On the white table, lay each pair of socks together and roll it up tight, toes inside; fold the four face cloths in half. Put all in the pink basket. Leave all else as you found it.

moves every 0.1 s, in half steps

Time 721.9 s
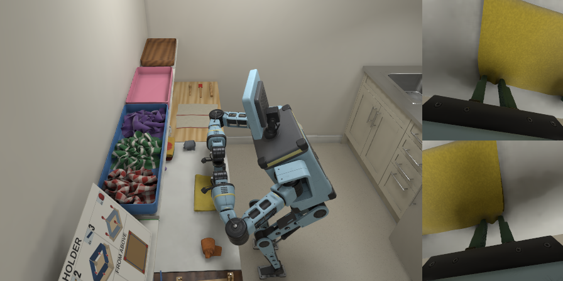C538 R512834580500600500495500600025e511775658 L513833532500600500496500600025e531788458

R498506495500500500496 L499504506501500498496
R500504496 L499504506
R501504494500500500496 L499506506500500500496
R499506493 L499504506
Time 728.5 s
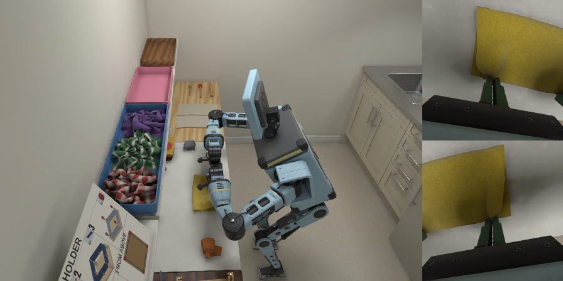C538 R507830577500600500495500600004e510773655 L507829535500600500495500600004e528783461

R500500500500500500510 L500500500498500499510
R500500504 L500500496
R501500512500500500516 L500500491500500500516
R500498513 L500498487
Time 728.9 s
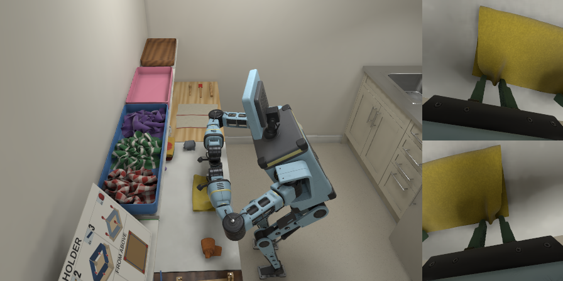C538 R507830579500600500495500600029e510773656 L507829534500600500495500600028e528783460

R500494513500500500512 L500494484500500500512
R500488513 L499490486
R501486512 L500486491
R499490506 L500490496
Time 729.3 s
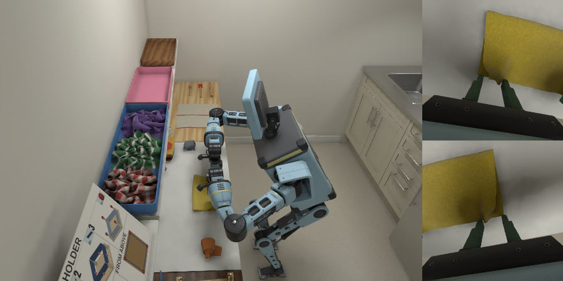C538 R507828581500600500495500600040e511772659 L507827531500600500495500600040e529782458

hold
R500500500
hold
R500500500500498500500 L500500500500502500500
R497496501500492500500 L500496500500508500500
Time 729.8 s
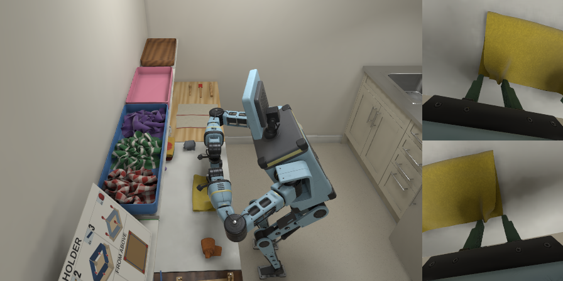C538 R507828581500600500494500600040e511772659 L507827531500600500496500600040e529781458

R496494500500484500503e499488502 L498492499501516498503
R495490502500476500500 L494490499501526498500
R494488503499470502500 L492488498502532501500
R492488502499468502500 L492488498502534501500
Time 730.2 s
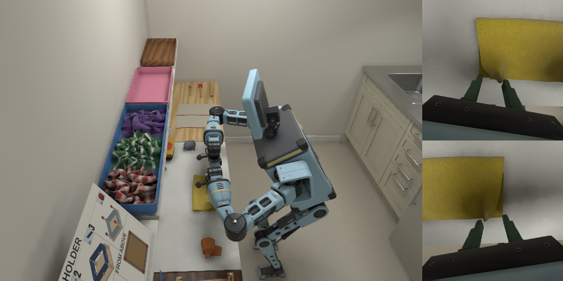C538 R506825582500600500475500597043e511770659 L506825531500600501517499599043e529780458

R492488502500466500500 L494488499500536500500
R493490501500466500500 L494490499500536500500
R495494502500466500500 L494494499500536500500e496486498
R495498502500466500500 L494498499500534500500
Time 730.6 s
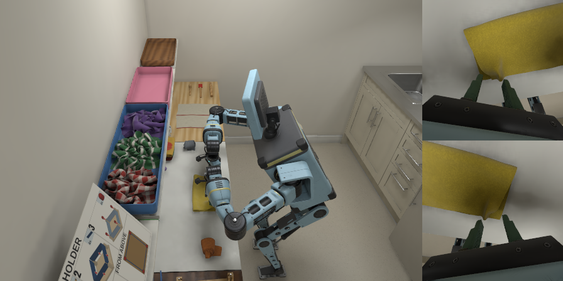C538 R505824582500600500451500587043e511769659 L505823531501600500543499590043e529778458

R496500500498466499500 L496500500500534500500
R496500500498468499500e500492500 L496502498500536500500
R496500500500468500500 L496502498500536500500
R494500499499466502500 L494500499500534500500
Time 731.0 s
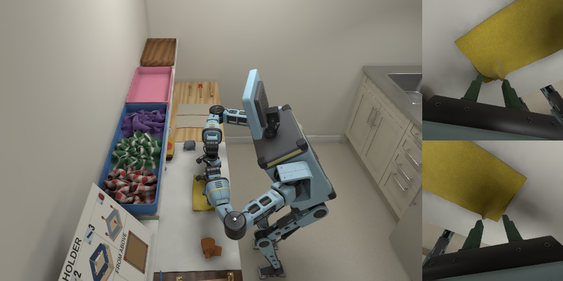C538 R503824582500600500431500572043e511768660 L504823530501600500565499576043e528777458

R496502500499466502500 L496500500500534500500
R495502502500466500500 L496502500500534500500
R495500502500466500500 L496502500500536500500
R496500500500468500500 L496500500502536501500
